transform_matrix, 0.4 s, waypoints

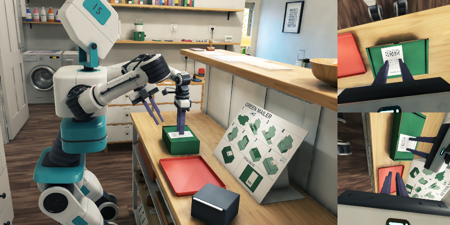R 370 -105 981, 48 -20 -85, 87 0 49, 14. L 498 -3 890, 0 0 -100, 1 100 0, 36. Base. Camera 132 -1316 1400, 22 93 -29, 98 -22 3
right matrix: 0.103 0.870 0.482 0.370 0.979 -0.003 -0.203 -0.105 -0.175 0.492 -0.853 0.981; gripper: 0.014
left matrix: -1.000 0.011 0.001 0.498 0.011 1.000 0.001 -0.003 -0.001 0.001 -1.000 0.890; gripper: 0.036
base: 0.000 0.000 0.000

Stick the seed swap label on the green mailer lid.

right matrix: 0.099 0.902 0.421 0.365 0.977 -0.008 -0.212 -0.147 -0.188 0.432 -0.882 1.001
left matrix: -1.000 0.010 -0.001 0.463 0.010 1.000 0.002 -0.001 0.001 0.002 -1.000 0.876
